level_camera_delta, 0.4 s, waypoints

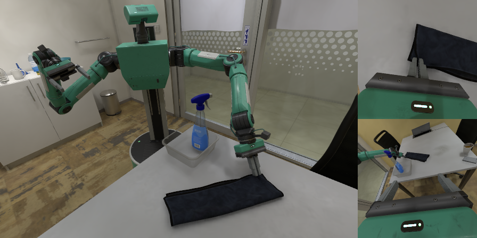R -460 219 719, 75 44 -49, -60 15 -78, 110. L 273 551 481, 20 81 -55, -94 0 -34, 5. Camera 1322, -3 51 86, 100 6 0

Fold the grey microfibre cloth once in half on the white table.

R500500500 L500496497500500500501
